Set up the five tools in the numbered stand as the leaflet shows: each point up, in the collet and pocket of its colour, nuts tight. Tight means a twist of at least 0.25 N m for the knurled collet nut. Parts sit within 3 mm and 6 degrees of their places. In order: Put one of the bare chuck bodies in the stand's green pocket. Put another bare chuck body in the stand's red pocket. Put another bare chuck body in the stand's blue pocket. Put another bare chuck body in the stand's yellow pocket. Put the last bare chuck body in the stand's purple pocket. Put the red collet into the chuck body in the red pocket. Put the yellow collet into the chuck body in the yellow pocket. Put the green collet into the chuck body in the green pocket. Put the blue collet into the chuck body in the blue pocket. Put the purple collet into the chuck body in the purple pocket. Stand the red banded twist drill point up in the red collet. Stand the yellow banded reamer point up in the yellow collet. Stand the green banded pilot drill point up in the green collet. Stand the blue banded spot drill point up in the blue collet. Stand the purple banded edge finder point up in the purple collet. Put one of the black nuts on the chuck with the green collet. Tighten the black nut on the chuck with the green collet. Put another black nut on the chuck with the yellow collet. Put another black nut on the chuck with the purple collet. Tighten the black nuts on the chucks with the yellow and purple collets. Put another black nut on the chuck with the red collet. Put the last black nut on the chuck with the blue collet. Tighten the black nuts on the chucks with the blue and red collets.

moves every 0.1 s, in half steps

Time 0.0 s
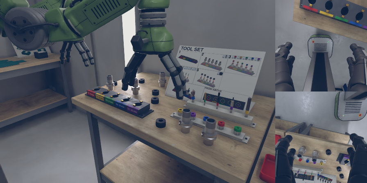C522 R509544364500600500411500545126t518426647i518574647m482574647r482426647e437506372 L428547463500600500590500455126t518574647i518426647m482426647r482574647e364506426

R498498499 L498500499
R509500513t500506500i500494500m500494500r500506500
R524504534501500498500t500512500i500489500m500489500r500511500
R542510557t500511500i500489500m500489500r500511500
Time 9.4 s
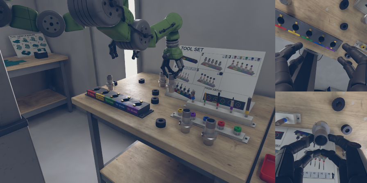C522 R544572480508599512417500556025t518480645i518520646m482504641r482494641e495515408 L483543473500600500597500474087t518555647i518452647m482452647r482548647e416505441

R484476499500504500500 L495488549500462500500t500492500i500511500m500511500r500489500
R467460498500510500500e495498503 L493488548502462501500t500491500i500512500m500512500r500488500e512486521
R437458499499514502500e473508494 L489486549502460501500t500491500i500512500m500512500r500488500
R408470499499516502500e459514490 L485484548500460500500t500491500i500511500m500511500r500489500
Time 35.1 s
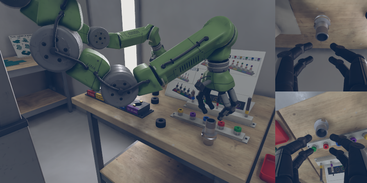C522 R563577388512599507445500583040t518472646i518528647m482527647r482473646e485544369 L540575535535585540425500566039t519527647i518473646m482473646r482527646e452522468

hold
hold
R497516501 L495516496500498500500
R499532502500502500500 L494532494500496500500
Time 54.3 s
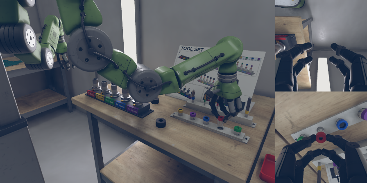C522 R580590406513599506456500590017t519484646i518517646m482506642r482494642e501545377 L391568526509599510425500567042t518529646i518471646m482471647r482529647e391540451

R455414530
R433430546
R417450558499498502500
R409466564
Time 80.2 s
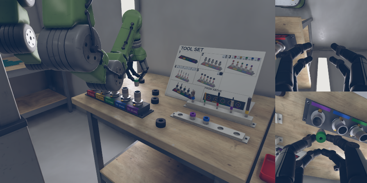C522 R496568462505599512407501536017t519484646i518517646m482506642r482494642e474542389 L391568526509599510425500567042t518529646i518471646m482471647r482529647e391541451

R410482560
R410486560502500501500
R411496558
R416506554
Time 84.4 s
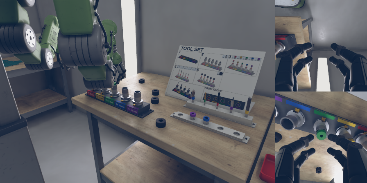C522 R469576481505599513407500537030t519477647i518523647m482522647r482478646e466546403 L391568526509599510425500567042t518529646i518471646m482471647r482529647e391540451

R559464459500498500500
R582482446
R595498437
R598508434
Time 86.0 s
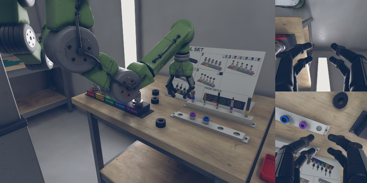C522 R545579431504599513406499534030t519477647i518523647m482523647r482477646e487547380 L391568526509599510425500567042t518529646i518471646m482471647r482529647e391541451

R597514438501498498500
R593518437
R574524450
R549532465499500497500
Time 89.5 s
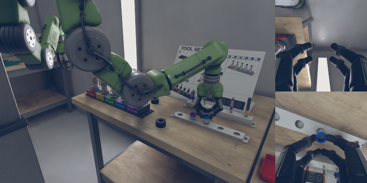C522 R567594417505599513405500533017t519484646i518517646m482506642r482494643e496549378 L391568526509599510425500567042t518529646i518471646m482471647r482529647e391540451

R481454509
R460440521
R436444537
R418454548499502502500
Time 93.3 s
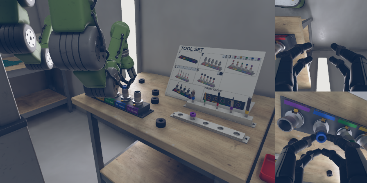C522 R484579468505599513407500537020t519483647i518519647m482507643r482493643e470549391 L391568526509599510425500567042t518529646i518471646m482471647r482529647e391541451

Rt500498500i500501500m500502500r500498500
Rt500498500i500502500m500502500r500498500
Rt500494500i500505500m500508501r500492501
Ri500505500m500512503r500488503
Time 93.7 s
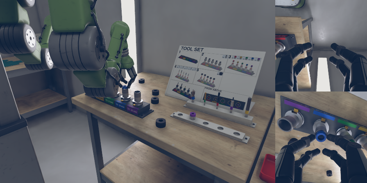C522 R484579468505599513407500537028t519479647i518522647m482512643r482488643e470549391 L391568526509599510425500567042t518529646i518471646m482471647r482529647e391541451

R501496496i500503500m500512503r500488503
R501488496m500509502r500491502
R509476492500504500500t500501500i500499500m500504501r500496501
R524464484500512500500t500501500m500502501r500498501
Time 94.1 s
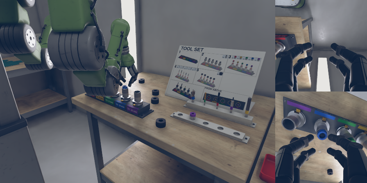C522 R485575467505599513408500539031t519477647i518524647m482522646r482478646e471548391 L391568526509599510425500567042t518529646i518471646m482471647r482529647e391541451

R547464471500520500500m500501501
R570480457500524500500
R586496447500526500500
R592508445500524500500
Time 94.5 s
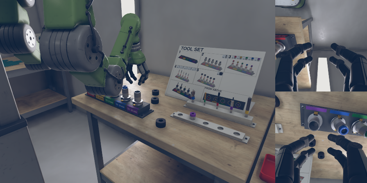C522 R500572458507599512416499554030t519477647i518523647m482523647r482477647e473546387 L391568526509599510425500567042t518529646i518471646m482471647r482529647e391541451

R594512445498524499500
R592514445499524497500
R591516444499522497500
R592516445499522497500
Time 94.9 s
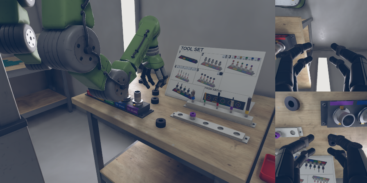C522 R520575447509599511426499567030t519477647i518523647m482523647r482477647e477548383 L391568526509599510425500567042t518529646i518471646m482471647r482529647e391541451

R592514447500522500500
R592514445501524498500
R591514444499524497500
R591516444499522497500
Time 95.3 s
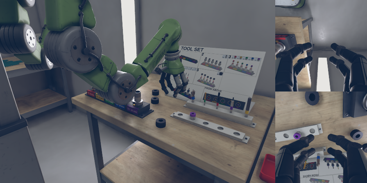C522 R539578436510599509439500579030t519477647i518523647m482523647r482477647e482549382 L391568526509599510425500567042t518529646i518471646m482471647r482529647e391541451

R590518446498524499500
R589520448501524498500
R577524455501522498500
R554532468501518498500
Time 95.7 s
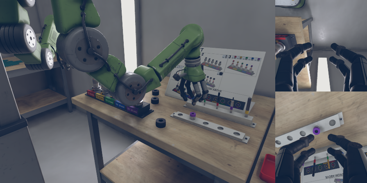C522 R557583426511599507452499588030t519477647i518523647m482523647r482477647e490550381 L391568526509599510425500567042t518529646i518471646m482471647r482529647e391541451

R529530482499514497500
R509516492
hold
hold
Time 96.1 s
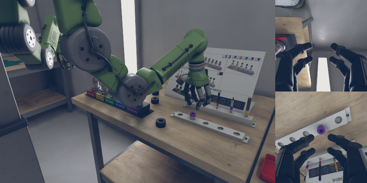C522 R559587424512599506456500590030t519477647i518523647m482523647r482477647e491551381 L391568526509599510425500567042t518529646i518471646m482471647r482529647e391541451

hold
R500520500
R500540500
R498548499
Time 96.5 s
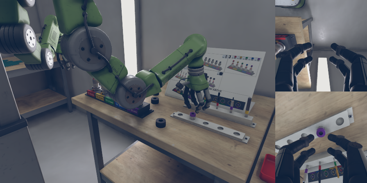C522 R559592425512599506456500590030t519477647i518523647m482523647r482477647e490552381 L391568526509599510425500567042t518529646i518471646m482471647r482529647e391541451

R498542499t500503500i500497500m500497500r500503500
R499526497t500509500i500491500m500491500r500509500
R499510497t500502499i500497499m500497499r500503499
R499502497t500507498i500490497m500490497r500510497
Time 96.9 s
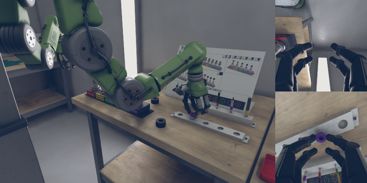C522 R559597424513599506456500590021t519482646i518518647m482517646r482483646e489553380 L391568526509599510425500567042t518529646i518471646m482471647r482529647e391541451

Rt500510496i500485494m500486494r500514494
Rt500514495i500481493m500482493r500518493
Rt500512495i500482493m500488495r500512495
Rt500514495i500481493m500491497r500509497
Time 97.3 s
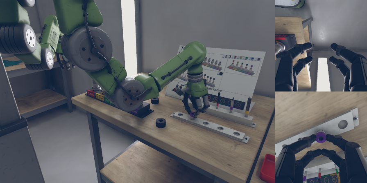C522 R559597425513599506456500590017t519484646i518517646m482506642r482494642e489553380 L391568526509599510425500567042t518529646i518471646m482471647r482529647e391541451

Rm500492497r500508497
hold
Ri500480492
hold
R500494500
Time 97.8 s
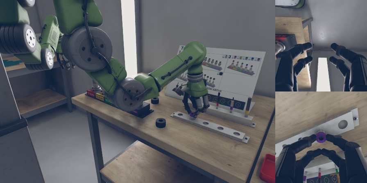C522 R559597424513599506456500590017t519484646i518517646m482506643r482494643e489553380 L391568526509599510425500567042t518529646i518471646m482471647r482529647e391541451

R500486500
R500478500
R496470499
R479452508
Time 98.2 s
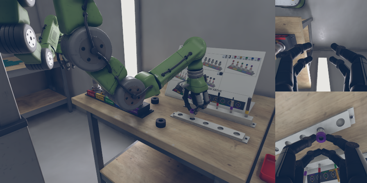C522 R559592425513599506456500590017t519484646i518517646m482506643r482494643e489553380 L391568526509599510425500567042t518529646i518471646m482471647r482529647e391541451

R457436518500498500500
R432438529
R415450539499498502500
R407460544
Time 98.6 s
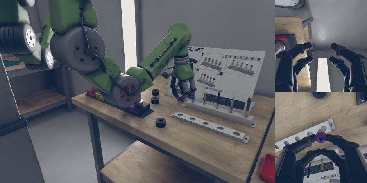C522 R544580432513599506455500589017t519484646i518517646m482506643r482494643e485551381 L391568526509599510425500567042t518529646i518471646m482471647r482529647e391541451

R404464546499498502500
R405468544
R405468544
R403470543501498503500
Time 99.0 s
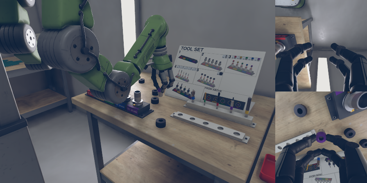C522 R524573441513599506454501589017t519484646i518517646m482506643r482494643e478548381 L391568526509599510425500567042t518529646i518471646m482471647r482529647e391541451

R402470545
R403472543499498502500
R410478541499498502500
R432498529
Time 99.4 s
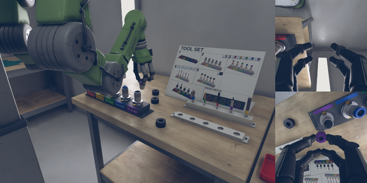C522 R505569451513599506453501588017t519484646i518517646m482506643r482494643e473542382 L391568526509599510425500567042t518529646i518471646m482471647r482529647e391541451

R457514518501498503500
R481514509
hold
hold
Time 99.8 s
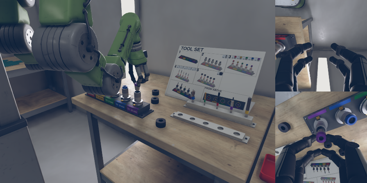C522 R501571453512599506453500588017t519484646i518517646m482506643r482494643e472544383 L391568526509599510425500567042t518529646i518471646m482471647r482529647e391541451

R499498496
hold
R499506496
R501514496
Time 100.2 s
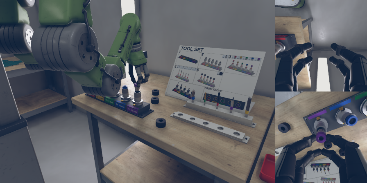C522 R501572452512599506452500588017t519484646i518517646m482506643r482494643e472544383 L391568526509599510425500567042t518529646i518471646m482471647r482529647e391541451

R501522496e498510493
R501528498e497508491
R499530497e497508489
R499524497
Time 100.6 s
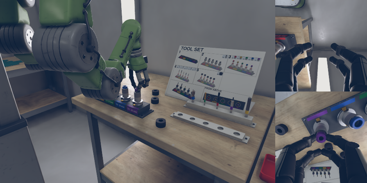C522 R501578452512599506452500588017t519484646i518517646m482506643r482494643e472546381 L391568526509599510425500567042t518529646i518471646m482471647r482529647e391541451

R499512497
hold
hold
R501500496
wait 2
Rt500507497i500490496m500496498r500504498
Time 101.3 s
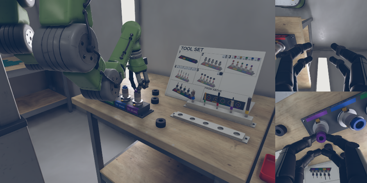C522 R501579452512599507452500588017t519484646i518517646m482506643r482494643e472547381 L391568526509599510425500567042t518529646i518471646m482471647r482529647e391541451

R501498496t500499500i500499500m500499500r500501500
Ri500501500m500501500r500499500
Rt500498500i500501500m500502500r500498500
Rt500498500i500502500m500502500r500498500
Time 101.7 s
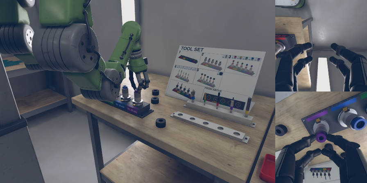C522 R501579452512599507453500588021t519482647i518519647m482507643r482493643e472547381 L391568526509599510425500567042t518529646i518471646m482471647r482529647e391541451

Rt500498500i500502500m500503500r500497500
Rt500495500i500506500m500511502r500489502
Ri500505500m500512503r500488503
R501496498i500503500m500511503r500489503
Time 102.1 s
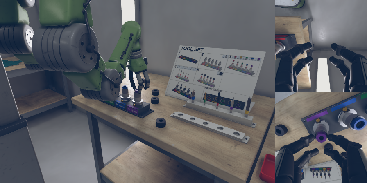C522 R501579452512599507452500588030t519477646i518523647m482516645r482484645e472547381 L391568526509599510425500567042t518529646i518471646m482471647r482529647e391541451

R501488498m500507502r500493502
R506478495501498498500t500504500i500495500m500498501r500502501
R523460493501494498500t500505500
R549452490501490496500i500495500
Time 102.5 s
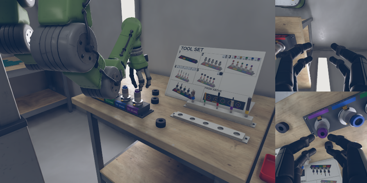C522 R503574452513599507451500587026t519480646i518521647m482519647r482481647e472545381 L391568526509599510425500567042t518529646i518471646m482471647r482529647e391541451

R578462486503490497500i500497499m500497499r500503499
R598478482503490497500t500505498i500491497m500492497r500508497
R606488481501488496500t499500500i500499500m500499500r500501500
R606494481501488496500t500504498i500494498m500494498r500506498
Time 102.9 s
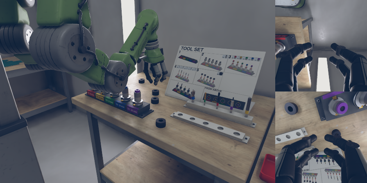C522 R522569449514599510444500583015t519484645i518515645m482513645r482487645e478541384 L391568526509599510425500567042t518529646i518471646m482471647r482529647e391541451

R606496481502490494500t500508497i500489496m500489496r500511496
R606496481504490495500t500498501i500502501m500502501r500498501
R606496481504490495500t500497503m500507503r500493503
R605496480504490495500
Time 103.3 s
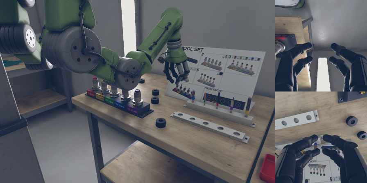C522 R545568446515598512437500578014t518484646i518514645m482513645r482487645e488540388 L391568526509599510425500567042t518529646i518471646m482471647r482529647e391541451

R606496481504490495500i500503501
R606496483504490495500
R606496482502490494500t500500499
R604496482502490494500
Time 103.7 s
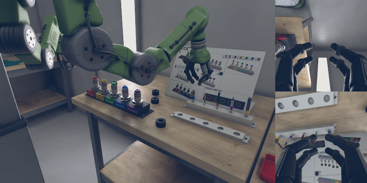C522 R567568442516598515432500573017t518483647i518517646m482517647r482483647e501537390 L391568526509599510425500567042t518529646i518471646m482471647r482529647e391541451

R604500482504488495500
R595508483506488495500
R569520486503492497500
R540526492503494497500
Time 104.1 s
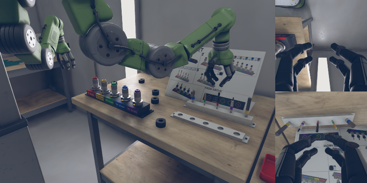C522 R587570439516597518426499567018t518483646i518517646m482517647r482483647e513532391 L391568526509599510425500567042t518529646i518471646m482471647r482529647e391541451

R516516496
hold
R496498501
hold
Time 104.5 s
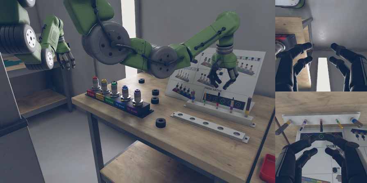C522 R589572438517597519425500566018t518483646i518517646m482517647r482483647e514533391 L391568526509599510425500567042t518529646i518471646m482471647r482529647e391541451

R498500499
hold
R498510499
R498524499
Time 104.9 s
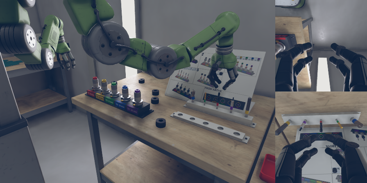C522 R589573439517597520425500566018t518483646i518517646m482517647r482483647e513533391 L391568526509599510425500567042t518529646i518471646m482471647r482529647e391541451

R496538499
R497542497
R499540497
R501534498m500498500r500502500
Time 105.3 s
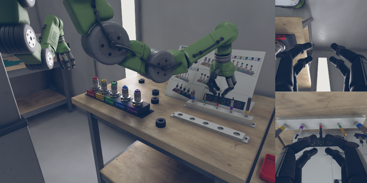C522 R589581439517597519425500566018t518483646i518517646m482517647r482483647e512536390 L391568526509599510425500567042t518529646i518471646m482471647r482529647e391541451

R498522499t500504500i500496500m500494500r500506500
R498510499
R498504499t500504500i500496500m500494499r500506499
Rt500504500i500495500m500494499r500506499
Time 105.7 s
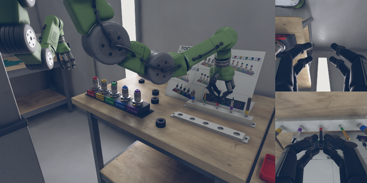C522 R589585439517597519425500566010t518487646i518513646m482511647r482489647e512537390 L391568526509599510425500567042t518529646i518471646m482471647r482529647e391541451

Rt500504500m500495500r500505500
R499498497t500504500i500495500m500496500r500504500
Rt500501500i500499500
Rt500505497i500491496m500492496r500508496
